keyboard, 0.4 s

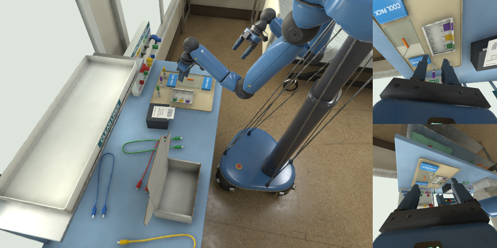R 298 804 1066, -54 80 -25, 41 0 -91, 78. L -13 866 933, -17 98 12, -57 0 -82, 36. Base. Camera 1860, 0 81 58, 100 -1 0

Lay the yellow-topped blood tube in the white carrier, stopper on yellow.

B 1 -5 -4.0
